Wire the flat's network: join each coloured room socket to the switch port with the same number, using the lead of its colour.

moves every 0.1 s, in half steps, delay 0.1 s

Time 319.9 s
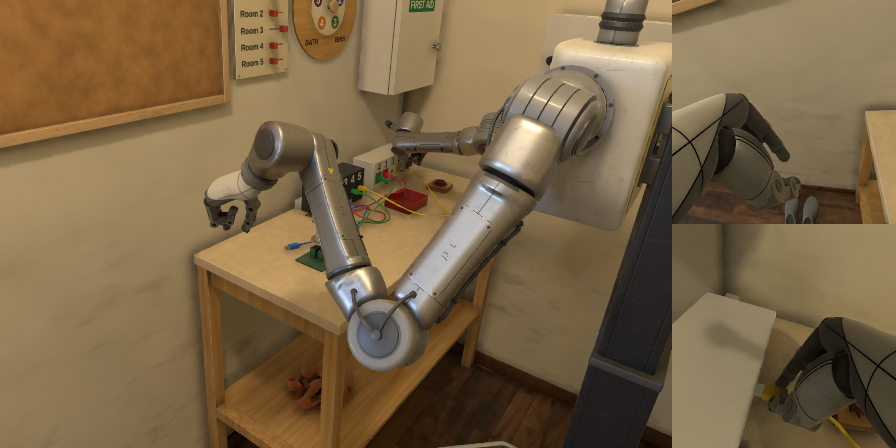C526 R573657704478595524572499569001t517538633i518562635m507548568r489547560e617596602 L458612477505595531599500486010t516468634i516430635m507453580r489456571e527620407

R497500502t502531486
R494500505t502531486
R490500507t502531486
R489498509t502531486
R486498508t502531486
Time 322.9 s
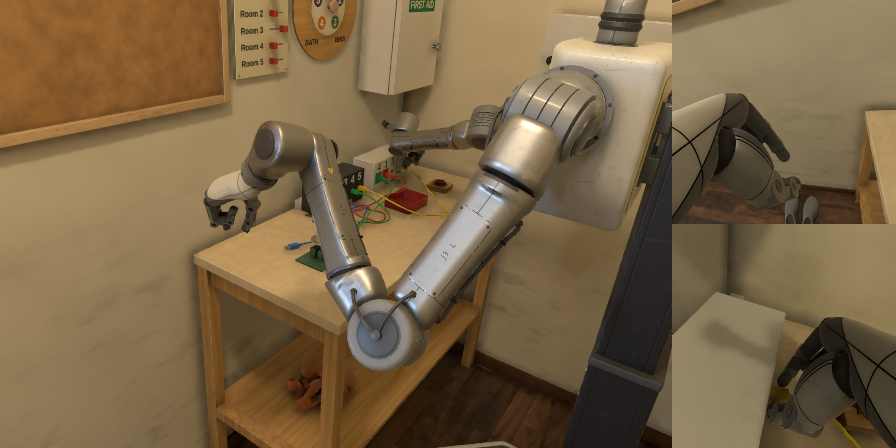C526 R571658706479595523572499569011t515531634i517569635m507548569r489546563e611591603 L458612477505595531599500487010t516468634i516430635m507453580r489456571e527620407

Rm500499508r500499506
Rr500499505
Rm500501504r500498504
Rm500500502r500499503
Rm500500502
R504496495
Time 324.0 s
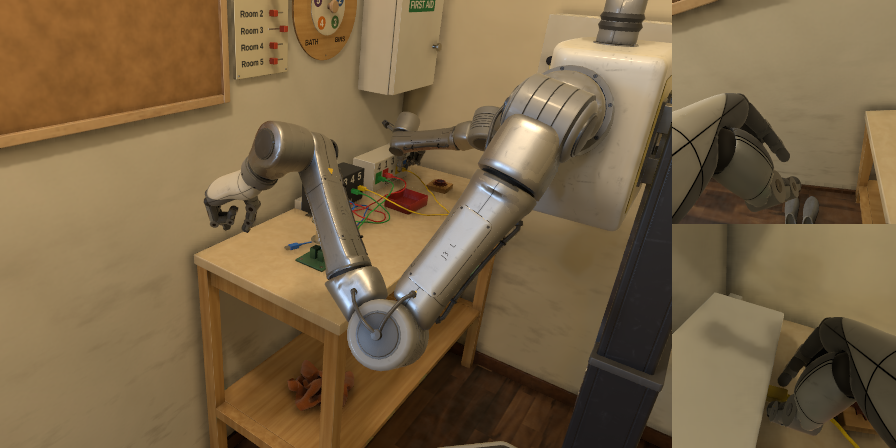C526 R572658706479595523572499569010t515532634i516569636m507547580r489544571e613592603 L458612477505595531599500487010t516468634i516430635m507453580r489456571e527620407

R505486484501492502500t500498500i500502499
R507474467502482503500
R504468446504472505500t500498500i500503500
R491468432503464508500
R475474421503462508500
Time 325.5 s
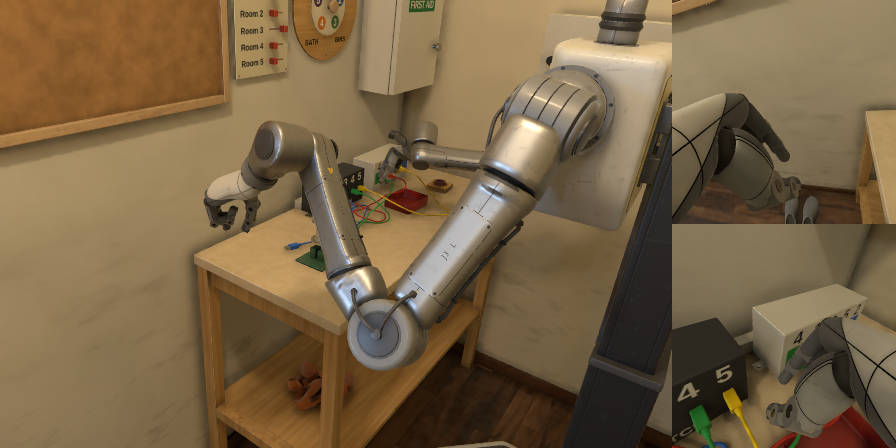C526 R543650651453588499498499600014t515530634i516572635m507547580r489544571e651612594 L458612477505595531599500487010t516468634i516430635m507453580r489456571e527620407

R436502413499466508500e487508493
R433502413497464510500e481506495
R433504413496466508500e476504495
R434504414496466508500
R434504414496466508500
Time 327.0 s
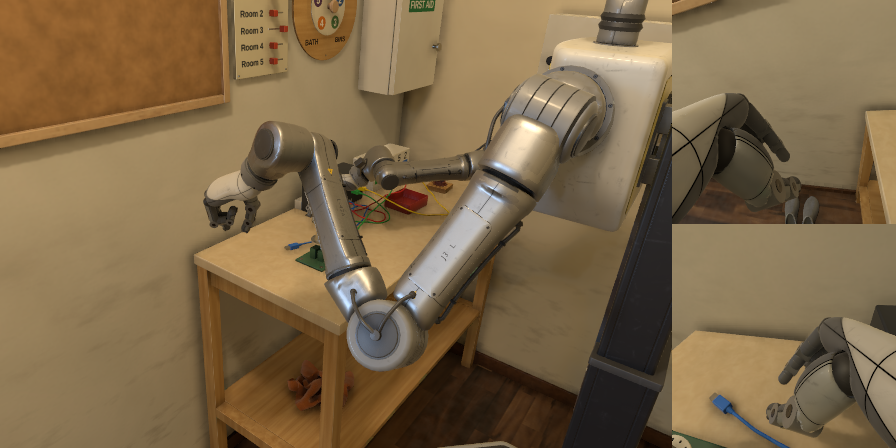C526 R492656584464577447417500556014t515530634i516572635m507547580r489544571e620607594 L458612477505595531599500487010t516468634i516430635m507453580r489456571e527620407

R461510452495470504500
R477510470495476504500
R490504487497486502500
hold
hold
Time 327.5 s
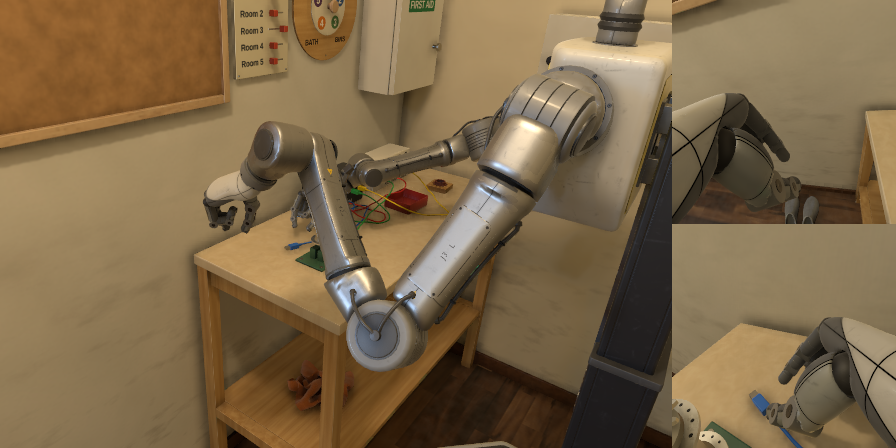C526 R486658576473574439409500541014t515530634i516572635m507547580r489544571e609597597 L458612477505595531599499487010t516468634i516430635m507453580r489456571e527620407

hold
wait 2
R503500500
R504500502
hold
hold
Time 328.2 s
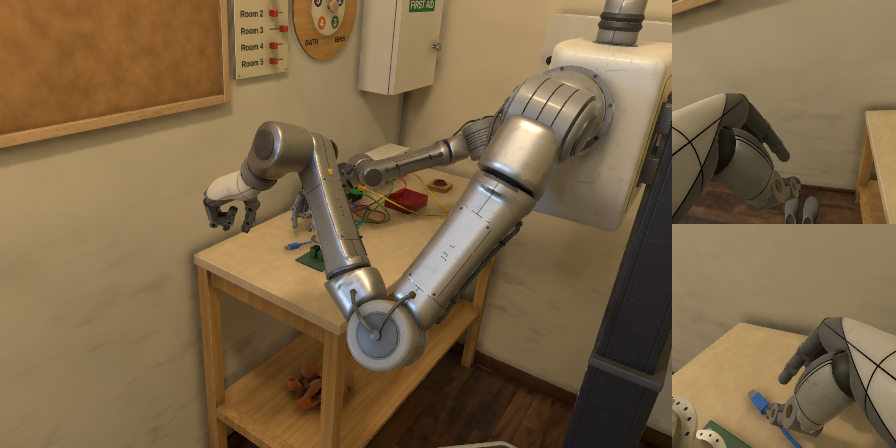C526 R486658577473574439409500541014t515530634i516572635m507547580r489544571e609597597 L458612477505595531599499487010t516468634i516430635m507453580r489456571e527620407

hold
R491510482t500499500
R479524463
R477536457
R484540467502500499500
R494534482
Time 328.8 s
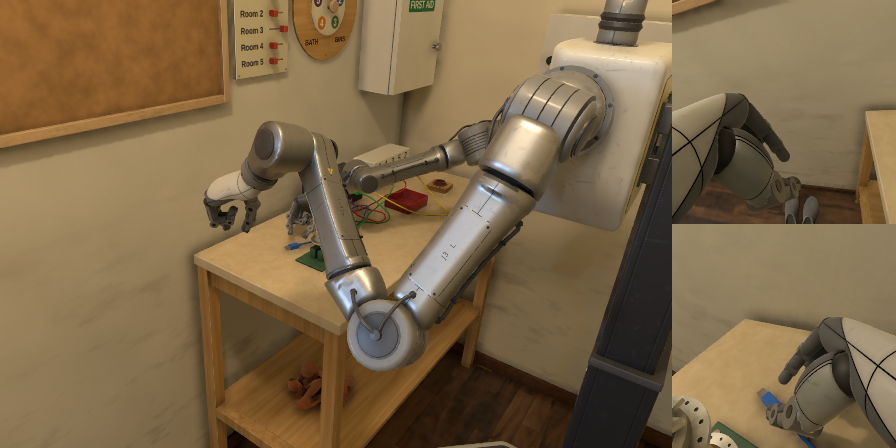C526 R482664570473574439409500541015t515529634i516572635m507547580r489544571e604601591 L458612477505595531599499487010t516468634i516430635m507453580r489456571e527620407

R500524493
R503512498
hold
hold
R503500500
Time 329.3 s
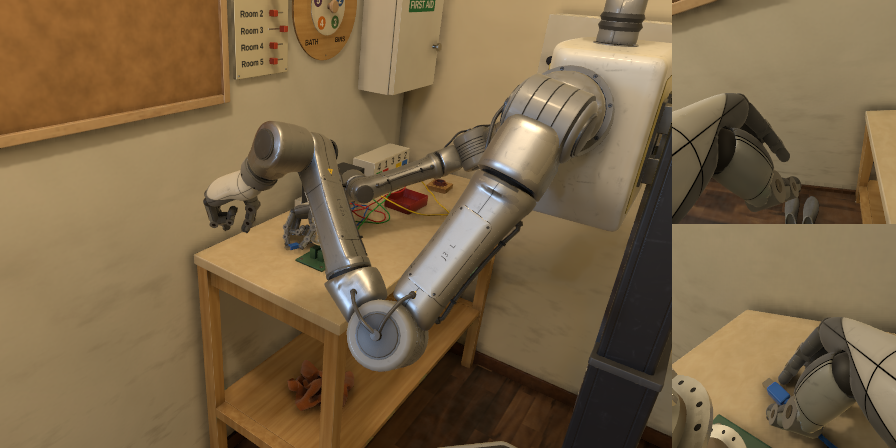C526 R482668569473575439409500541015t515529634i516572635m507547580r489544571e602602589 L458612477505595531599500487010t516468634i516430635m507453580r489456571e527620407

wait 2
R509500496
R514498492t500501501i500498500
R514498492t500503501i500495500
Rt500503501i500495500
Rt500504500i500495500
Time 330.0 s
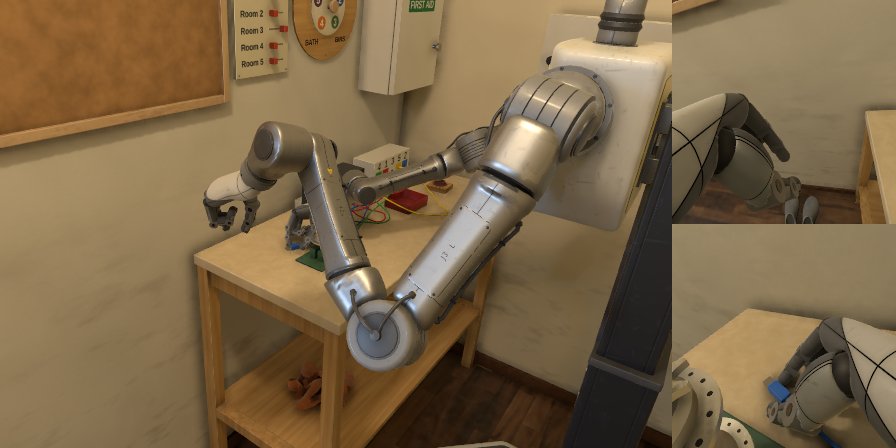C526 R483668568473575439409500541010t516533634i516569636m507547580r489544571e604603589 L458612477505595531599499486010t516468634i516430635m507453580r489456571e527620407

Rt500501500i500498500
Rt502516495i503484495m500500498r500500498
Rt503529488i505472487m500500496r500500497
Rt503530487i505471486r500500497
Rt501520493i502480492m500500497r500500497
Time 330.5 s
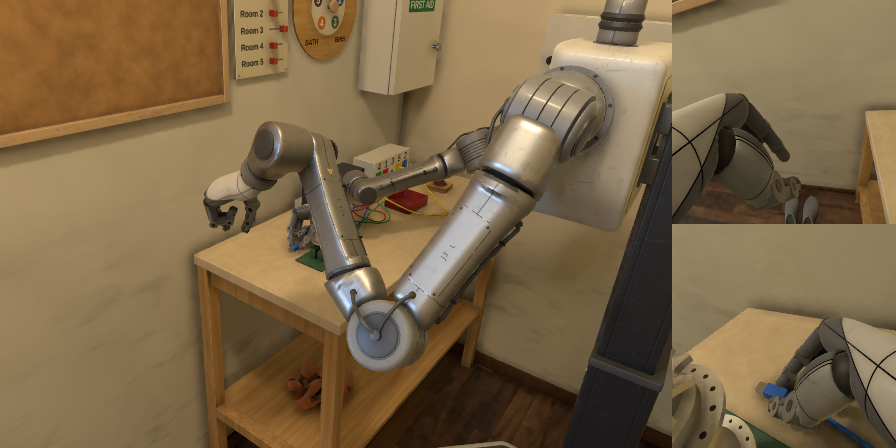C526 R483669568473575439409500541001t517538633i519563635m507547578r489544569e604603589 L458612477505595531599499487010t516468634i516430635m507453580r489456571e527620407

Rt500510497i499489496m500500497r500500497
Rt501509497i500490496m500500497r500500497
Rt501509497i502491497m500500497r500500497
Rt500508497i501492497m500500497r500501497
R503494500t501511497i502490497m500500497r500501497
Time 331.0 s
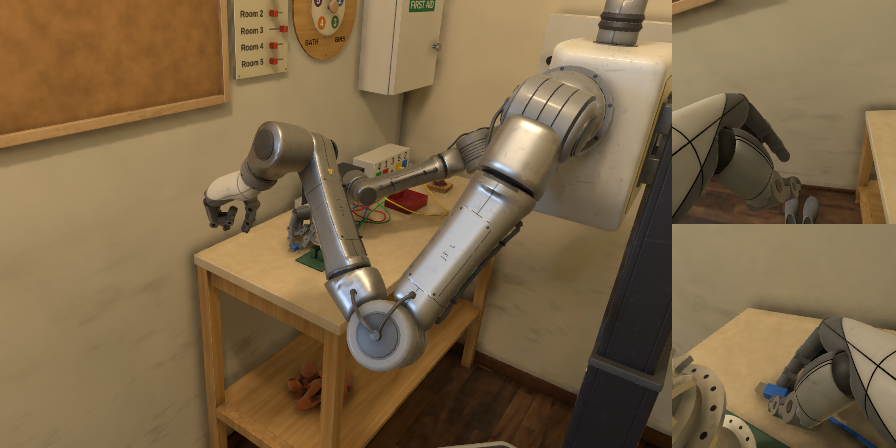C526 R483669568473575439409500541003t516537633i517564635m507547573r489544565e604603589 L458612477505595531599499487010t516468634i516430635m507453580r489456571e527620407

R502472506500504500500t501515495i502485495m500500497r500501497
R503444513500510500500t502516495i503484494m500500497
R512424526500516500500t501517495i502483494m500501497r500501498
R521416537501520502500t502521493i503480492
R533420550501524502500t503524491i504476490r500502499
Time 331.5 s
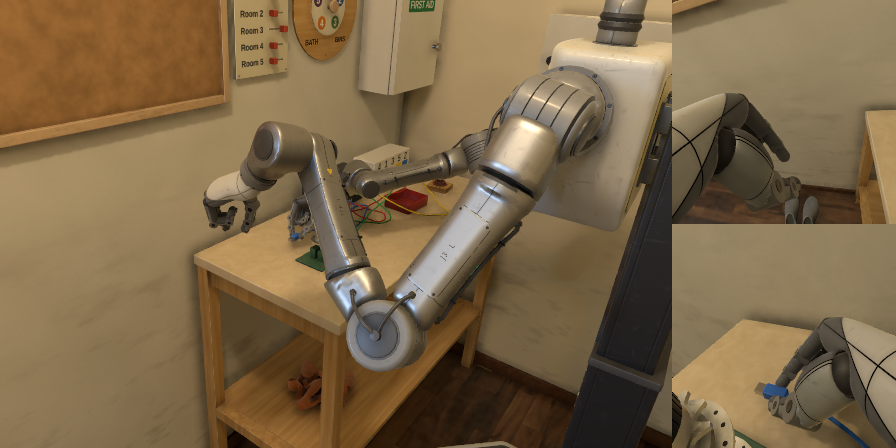C526 R484657572469575442412500548002t516537634i517564635m507548568r489545561e612606591 L458612477505595531599499486010t516468634i516430635m507453580r489456571e527620407

R542428558498526501500t503528488i505473487
R551440567498528501500t504532485i507469484
R558450569498528501500t504535482i507466481e559504518
R562460571500528500500t504536481i507464479
R565466571500528500500t505536482
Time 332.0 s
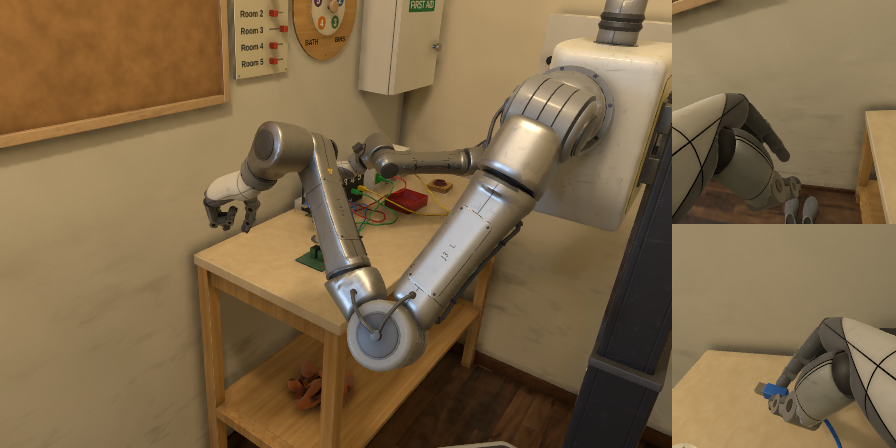C526 R495641588455575451426500568001t517539633i517563635m507549568r489547560e627608595 L458612477505595531599499486010t516468634i516430635m507453580r489456571e527620407

R568472572500526500500t504535482
R568476572500526500500t504535482
R569480573500526500500t504535482i507465480
R570484572500526500500t504534483i507465481e556502505
R572488571500526500500t504534483e554500504
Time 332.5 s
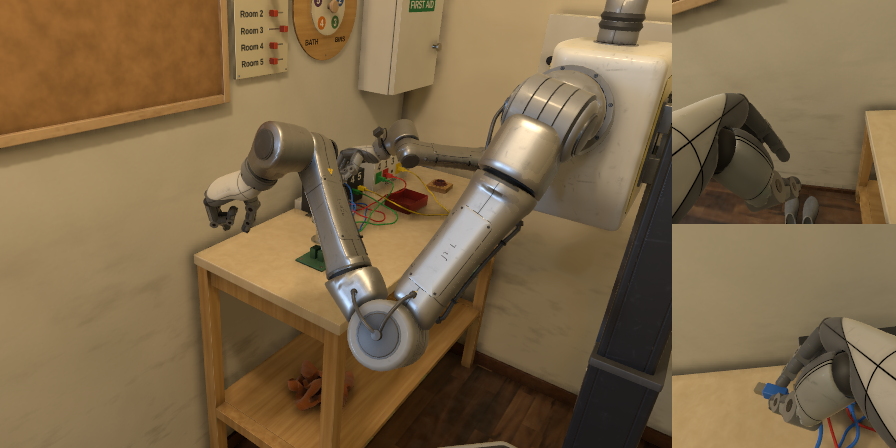C526 R511635608445575463444500583001t517539633i517563635m507549568r489547560e643610596 L458612477505595531599499486010t516468634i516430635m507453580r489456571e527620407

R572490571500526500500t504534483i507466481e551500501
R570492572500526500500t504533484e549500498
R570494572500526500500t504533484i507466482e546500498
R571496569500526500500t504533484e545500496
R572498571500526500500t503530486i506469484
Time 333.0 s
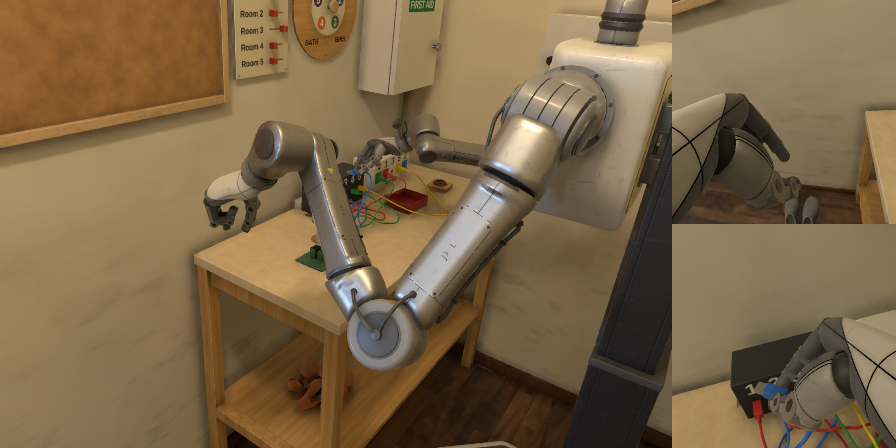C526 R529633627438575477465500594001t517539633i517563635m507549568r489547560e657610596 L458612477505595531599499486010t516468634i516430635m507453580r489456571e527620407

R572498571500524500500t502526489i505473487
R572500571500524500500t502519493i504479491m500500499r500500499
R571502569500526500500t501513495i502485494e534498494
R570502572502526499500t501515494i501483493e529496495
R570502572502526499500t501515495i500484494e525498496
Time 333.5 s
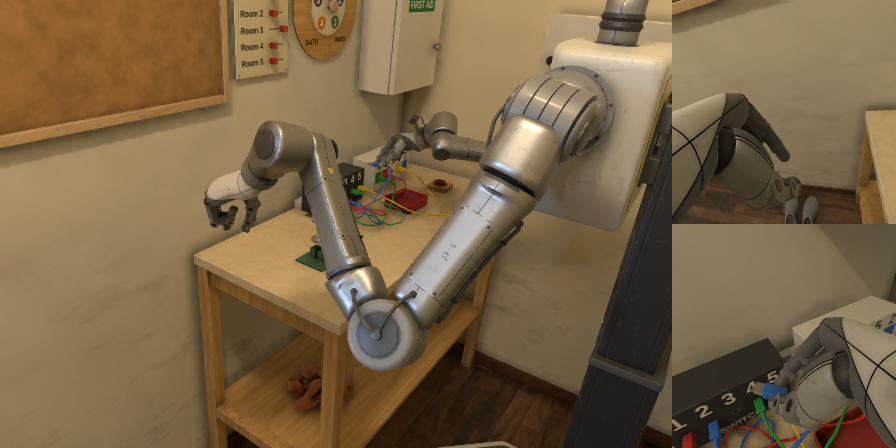C526 R547633646434574491487501599002t516538633i518563635m507549567r489547559e667609594 L458612477505595531599500487010t516468634i516430635m507453580r489456571e527620407

R568504572500526500500t502516495r500500501e521500494
R568506572500526500500t502517495i503484494e515500493
R566506573502526499500t502517494m500500501e511500494
R568508572502526499500t502517494e506502495
R566510573502528499500t502517494e500504497
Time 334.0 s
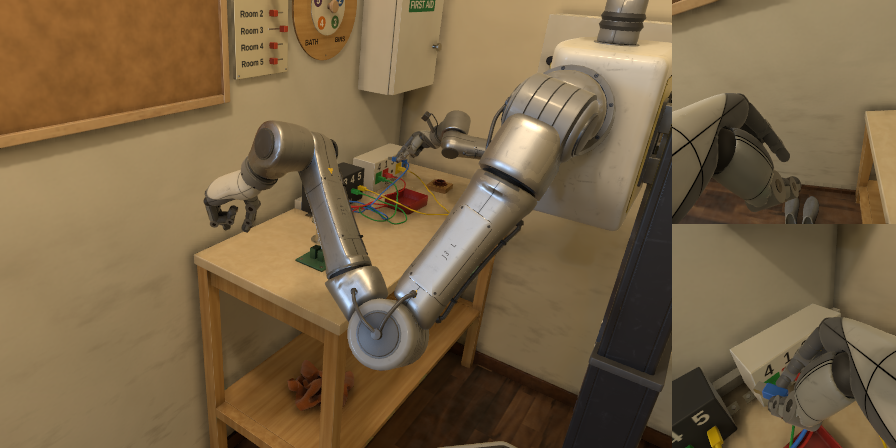C526 R564635666434575506509500600002t516537634i517563635m507548567r489547560e672609593 L458612477505595531599500487010t516468634i516430635m507453580r489456571e527620407

R563512575503528500500t502517495e494504499
R560516575500528500500t502519493i503482492e486504501
R556518576500528500500t502519493e477504503
R554522577502530499500t503523491i504478490e468506504
R548530576502530499500t503527489i504474489e456508506
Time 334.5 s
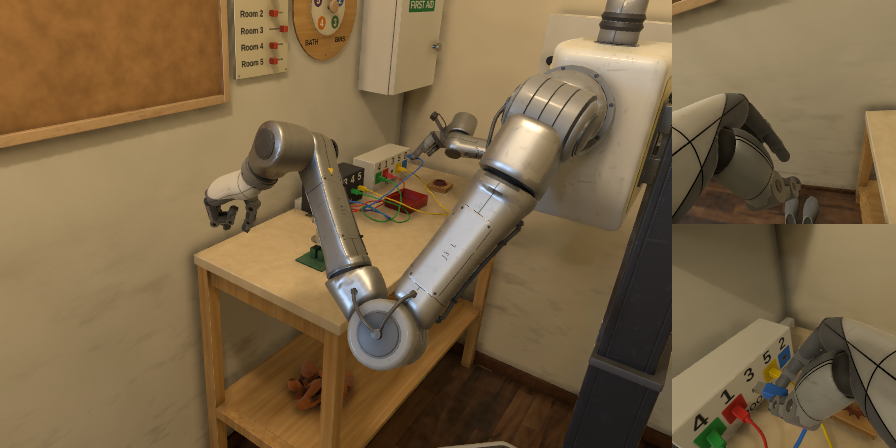C526 R579639686437574521532501595002t516538634i518563635m507548568r489547560e669609593 L458612477505595531599500487010t516468634i516430635m507453580r489456571e527620407

R541538577502532499500t504530486i503471485e446506509
R527548575502530499500t505533484i499468482e427504510
R515558569502528499500t506537481i505465480
R497556552502522499500t506537481
R487548533502516499500t506537481
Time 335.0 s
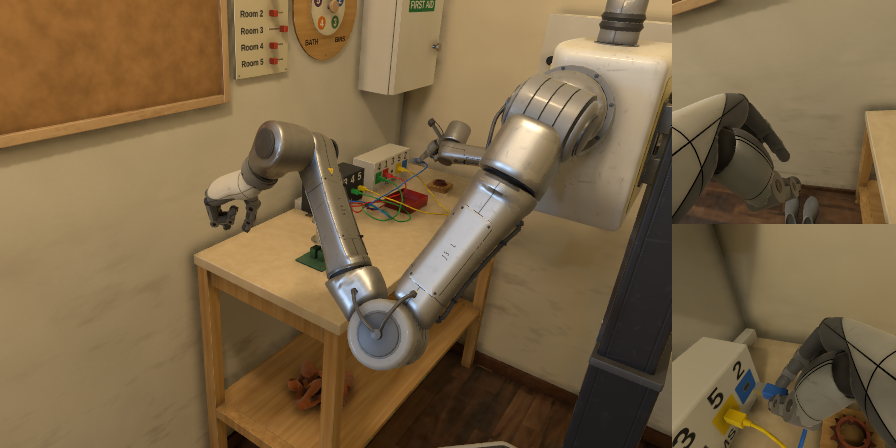C526 R587652707444575536555500583001t517538634i517563634m507548568r489547560e652610596 L458612477505595531599500487010t516468634i516430635m507453580r489456571e527620407

R487528513502510499500t505536481i507466481
Rt505536482
R502498499t504529487i505472487m500500499r500500499
Rt504528488i505473487
Rt504526489i504475488
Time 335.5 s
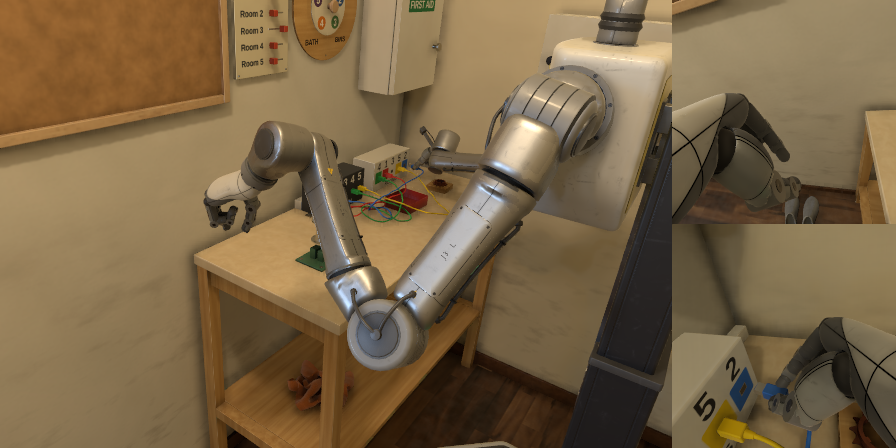C526 R586657710447575540560500580001t517538633i518563635m507548567r489547560e645610596 L458612477505595531599500487010t516468634i516430635m507453580r489456571e527620407

Rt503518493i502482492m500501499
Rt502514496i501486495
R500496497
Rt503516494i503485494m500500501
R500496497t503517494i503484494r500500501
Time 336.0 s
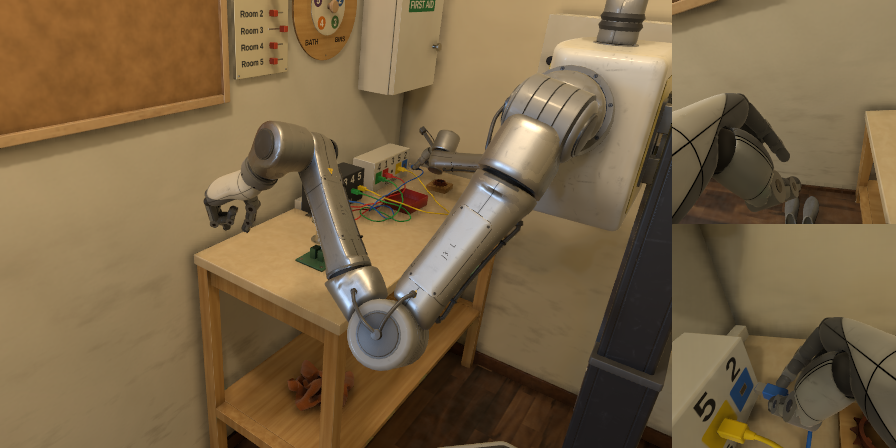C526 R585657710447575540560500580003t516537634i517563635m507549566r489547559e645610596 L458612477505595531599500487010t516468634i516430635m507453580r489456571e527620407

hold
hold
R497498502498492497500
R493498508495484494500
R490498510495484494500t503519493i502482493
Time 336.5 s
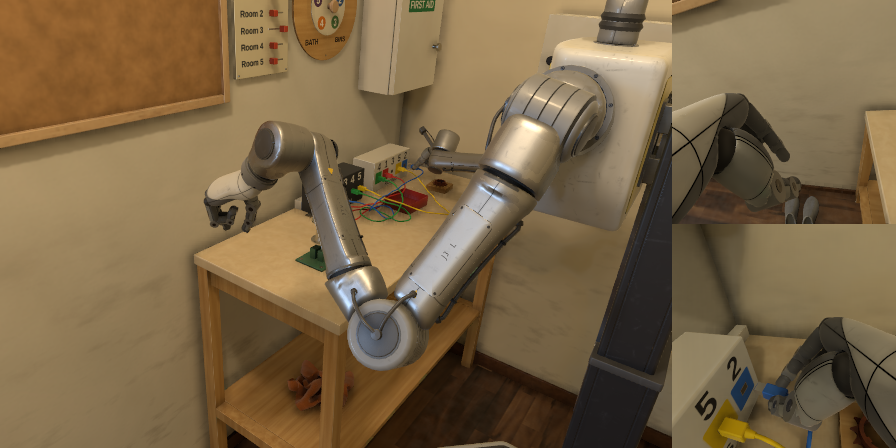C526 R584657710447576537557500582003t516537634i518563635m507549567r489547560e645609597 L458612477505595531599500487010t516468634i516430635m507453580r489456571e527620407

R489498511496488495500t504523491i504478491
R489498509498492497500t504522492i504480492
R492496506t503519493i502482493
R494496505
R492496503t504518494i500483493
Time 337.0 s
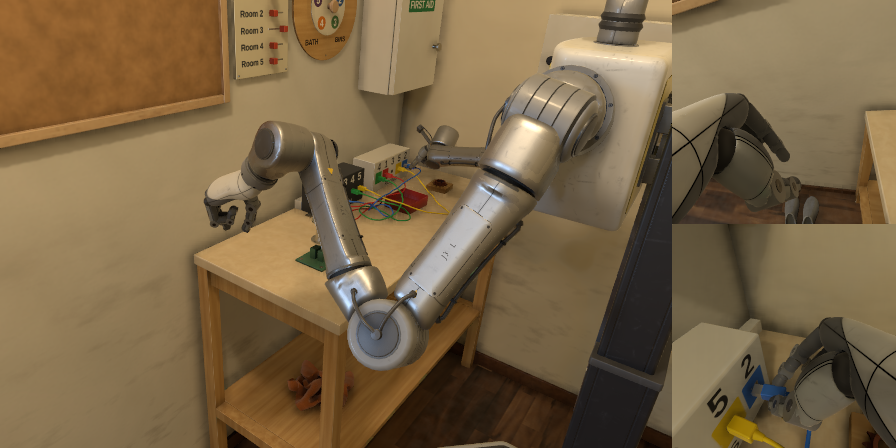C526 R582658712447579531550500586003t516538634i519563635m507549567r489547560e641606600 L458612477505595531599500487010t516468634i516430635m507453580r489456571e527620407

R494496502t504519493
Rt504518494i503484494
Rt504517494i503485494
Rt504519493i503483493
R499498498t505525490i504477490
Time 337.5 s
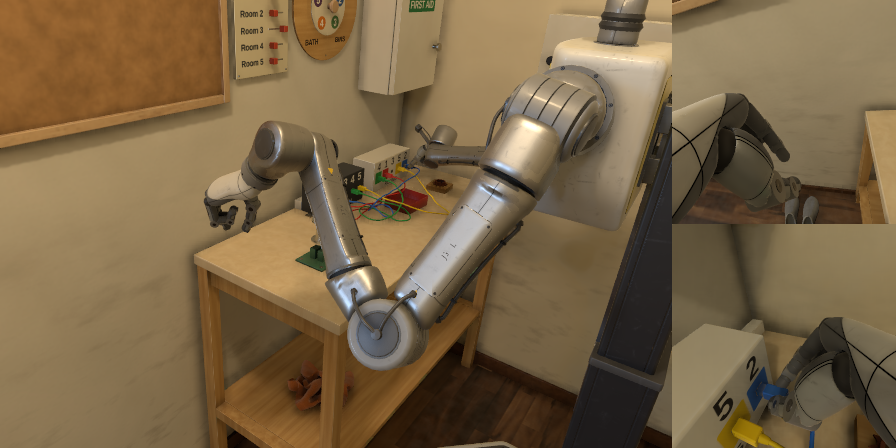C526 R581657713447579531551500586003t516538634i518563635m507549567r489547560e640605600 L458612477505595531599500487010t516468634i516430635m507453580r489456571e527620407

R496498501t504518494i502483494
R492498503t504519493i503483493
R489498506t505523491i504479491
R488500507t505527489i505475489
R485498507t506531486i506472486
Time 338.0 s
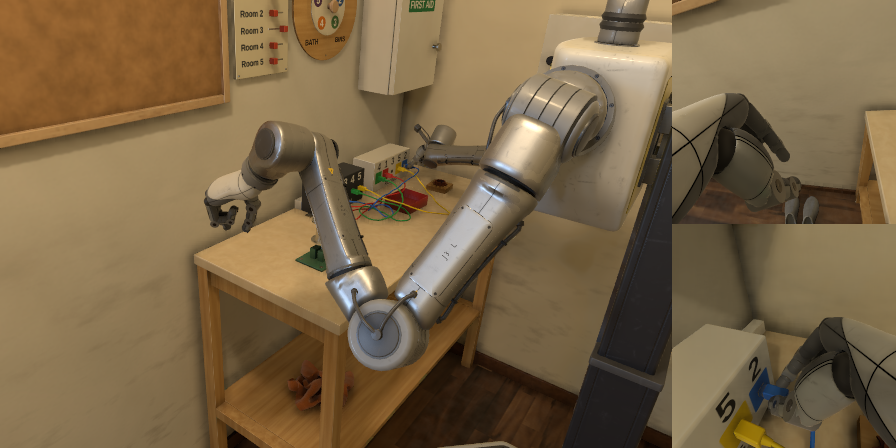C526 R580658714447579531551500586002t516537634i517563635m507549567r489547560e637604601 L458612477505595531599500486010t516468634i516430635m507453580r489456571e527620407

R483498508t506535483i506469483
R482498509t507538480i508466481
R482498509t506538480i507466481
R483496508t505538481i507466481
Rt505538481
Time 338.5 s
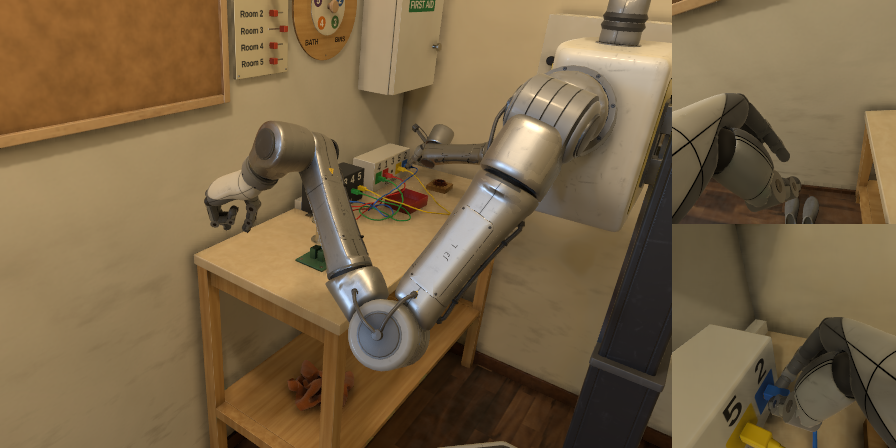C526 R579658715447579531551500586002t516537634i517562634m507549567r489547560e634602602 L458611477505595531599500486010t516468634i516430635m507453580r489456571e527620407

Rt505538481
Rt505538481
R486496505t504535483i506469483
R494496502t503528488i505476489
R502496499t502522492i503482493
R503496498t502518494i503486495
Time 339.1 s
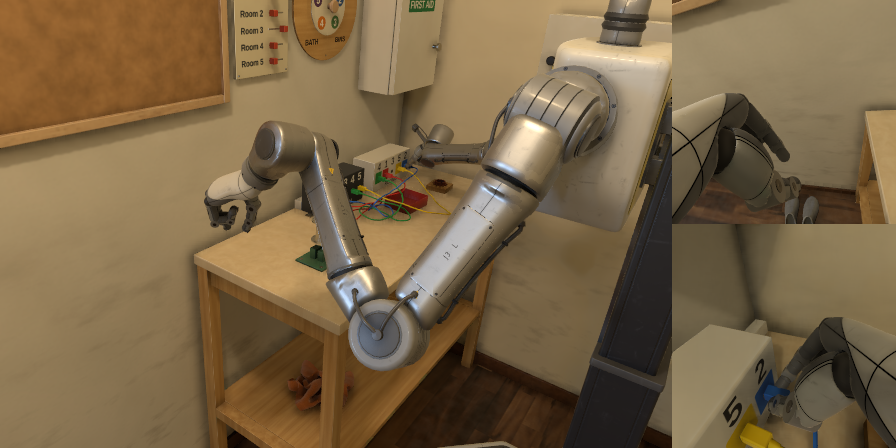C526 R579658715447579531551500586003t516537634i517562634m507549567r489547560e635603601 L458612477505595531599500487010t516468634i516430635m507453580r489456571e527620407

R502496496500500500500t501515495i502488496
R502496496t501513496i502490496
R504498495t501509498i501493498
Rt500503499i500497499
Rt500499500i500499500
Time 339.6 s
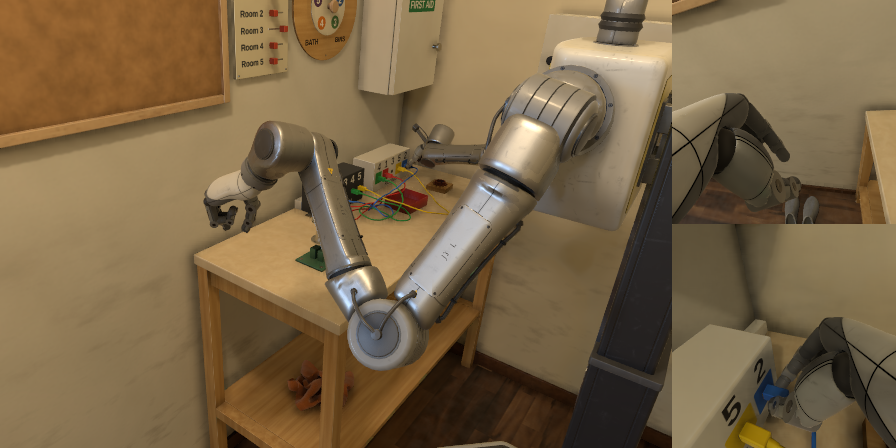C526 R579658715447579531551500586004t516536634i517563635m507549567r489547560e637604601 L458612477505595531599500487010t516468634i516430635m507453580r489456571e527620407

Ri500500499
Ri500501500
Rt500500499
Rt500498499i500503500
Ri500502500
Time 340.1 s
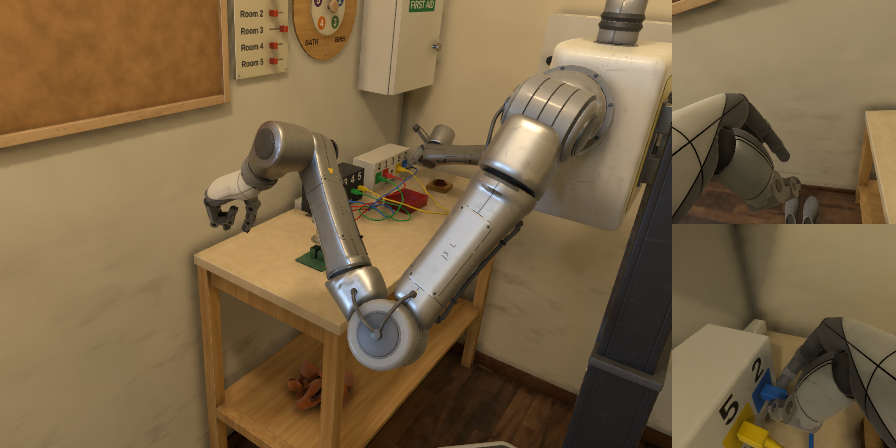C526 R580658715447579531551500586007t516534634i517564635m507549567r489547560e637604601 L458612477505595531599500487010t516468634i516430635m507453580r489456571e527620407

Rt500498500i500501500
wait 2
Ri500501500m500500502r500499502
Ri499502500m500500504r500497506
R502496496i499503501m499499506r500497507
Rm499498508r500498507
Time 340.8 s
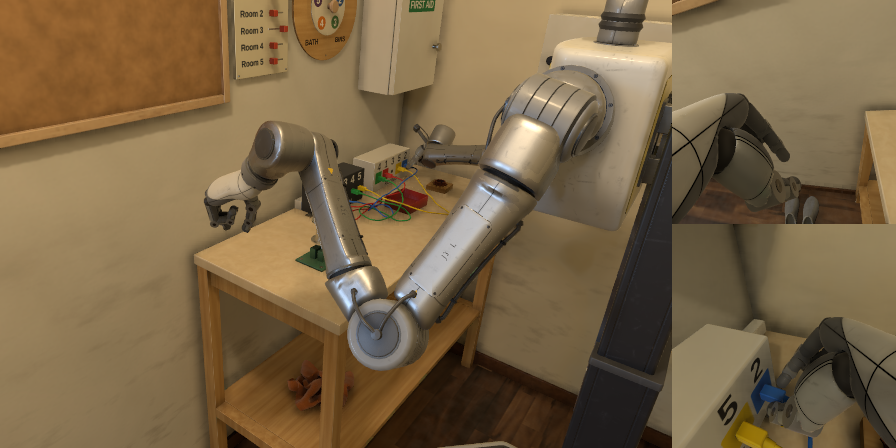C526 R580658715447579531551500586011t515531634i517567635m507549570r489545564e637604601 L458612477505595531599500487010t516468634i516430635m507453580r489456571e527620407

R502496496t500501501m499499505r500499505
hold
Rm500500502r500500502
R502494496m500500502
R507474487500498500500m500500502e530500503
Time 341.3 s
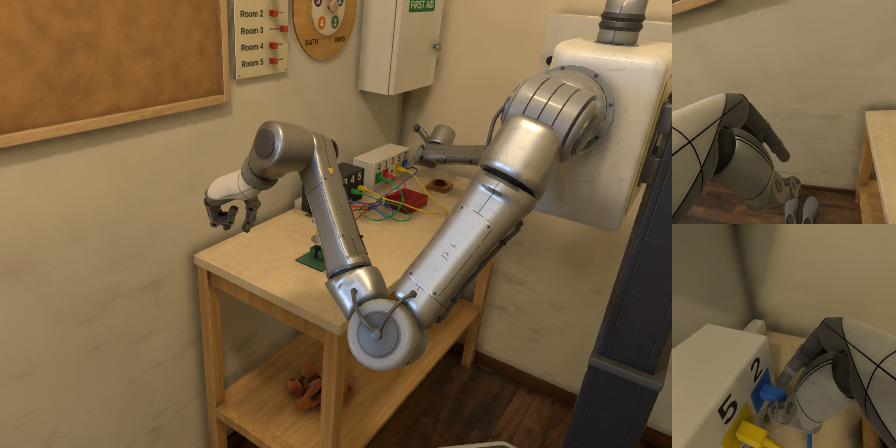C526 R580658714447579531551500586010t515532635i516570636m507547577r489543571e638604601 L458612477505595531599500487010t516468634i516430635m507453580r489456571e527620407

R514450472499496498500m500500502
R517430449498492497500m500500502
R512422430496490495500t500499500i500501500m500500502
R506426415496488495500t499496500i500504500
R497432407496486495500t499492500i500507500m500500501e567502489
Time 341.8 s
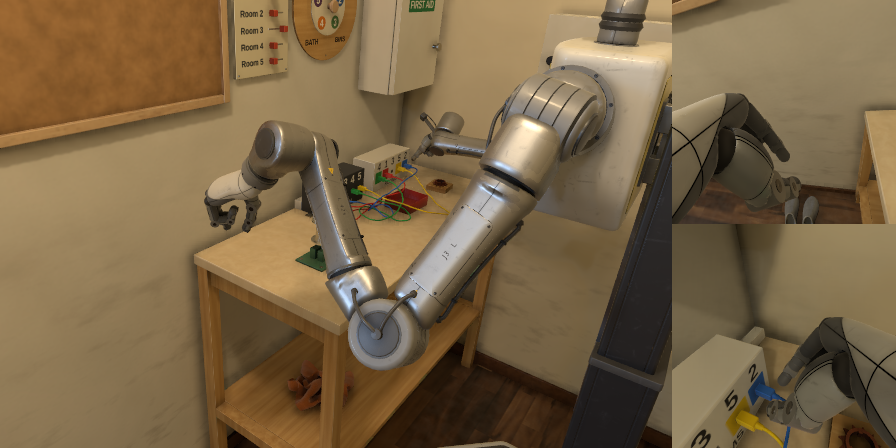C526 R583642701448581527545500589012t515531635i517571636m507547580r489544571e657607598 L458612477505595531599500487010t516468634i516430635m507453580r489456571e527620407

R490442402497484492500t499490500i500510500e558498491
R486446400497484492500t498489500i499511500e547498492
R482452398497484492500t499491500i500510500e536500490
R481456396495484494500
R480458395494482492500
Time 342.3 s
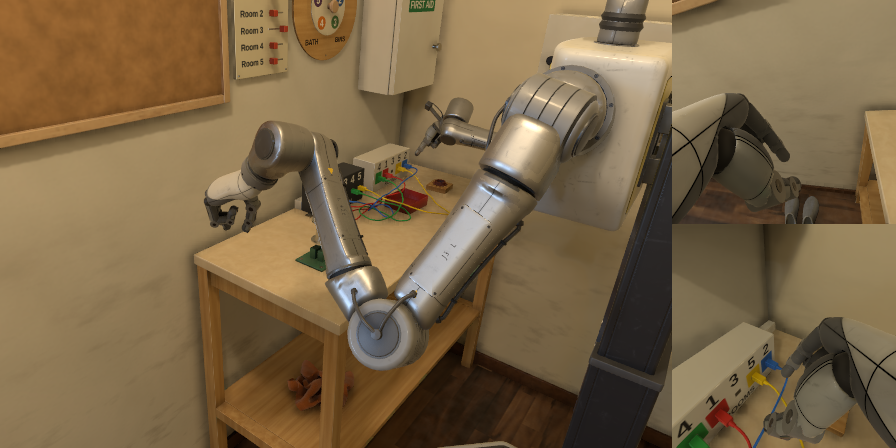C526 R579629676450584519534499594033t513517635i516585636m507547580r489544571e669607595 L458612477505595531599500487010t516468634i516430635m507453580r489456571e527620407

R478462396496482491500
R475462395497484492500e507500500
R477466397497484492500
R479472410497486492500
R485480431498488494500
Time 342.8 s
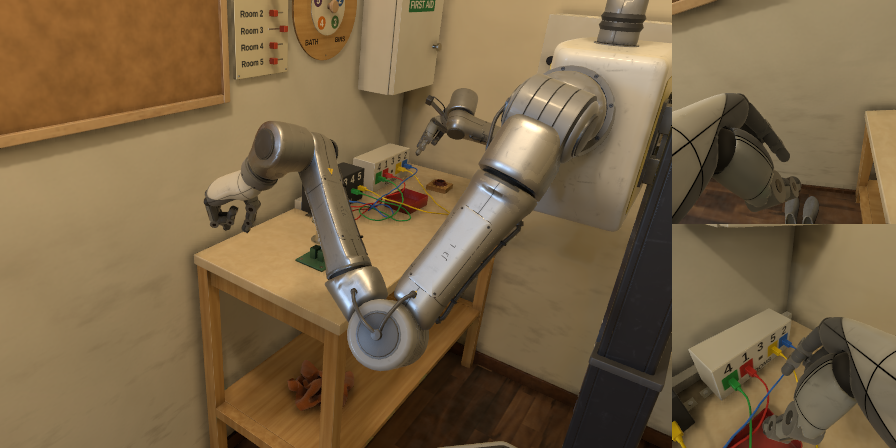C526 R574621650454588511521499598034t513516635i517586636m507547580r489544571e671608594 L458612477505595531599500487010t516468634i516430635m507453580r489456571e527620407

R490488460
R498494484
hold
hold
hold
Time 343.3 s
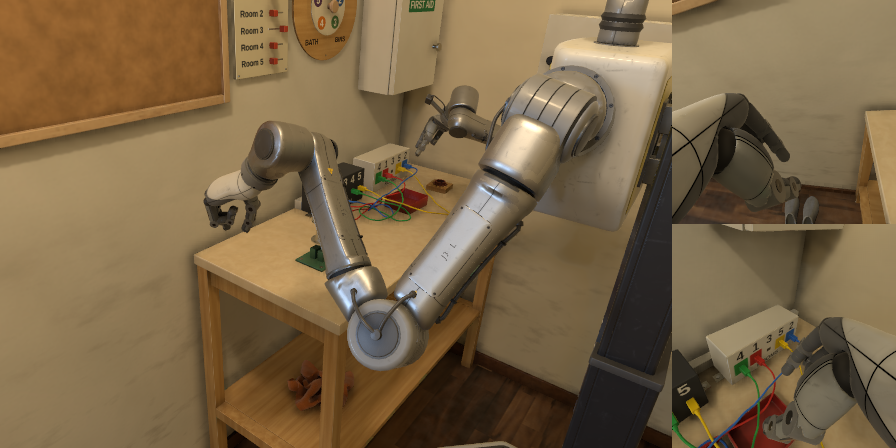C526 R573620645455589509518500598034t513516635i517586636m507547580r489544571e671609594 L458612477505595531599500487010t516468634i516430635m507453580r489456571e527620407

hold
R502500499
hold
hold
hold
hold
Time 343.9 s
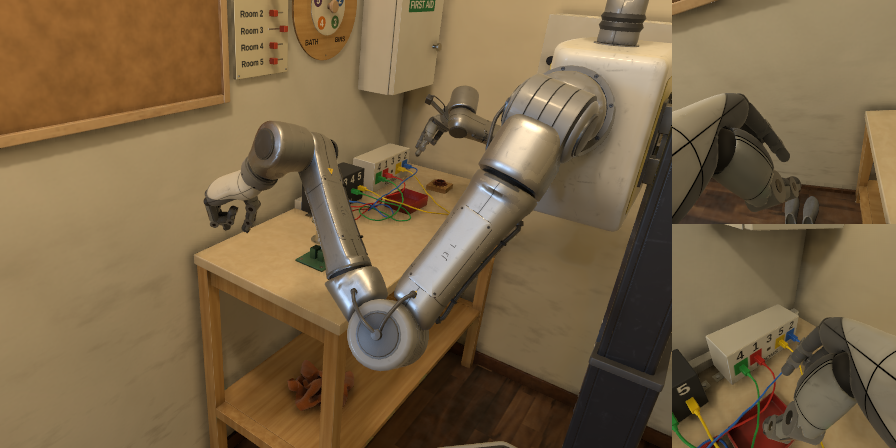C526 R573620645455589509518500598034t513516635i517586636m507547580r489544571e671609594 L458612477505595531599500487010t516468634i516430635m507453580r489456571e527620407

hold
hold
hold
hold
hold
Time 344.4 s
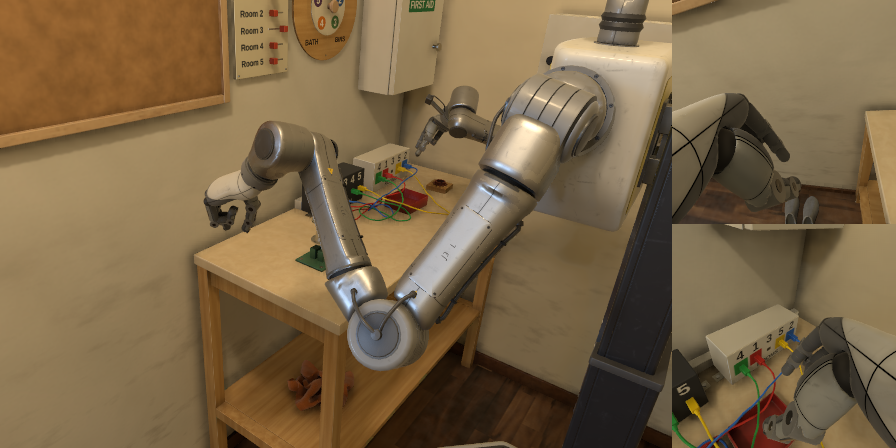C526 R573620645455589509518500598034t513516635i517586636m507547580r489544571e671609594 L458612477505595531599500487010t516468634i516430635m507453580r489456571e527620407

done
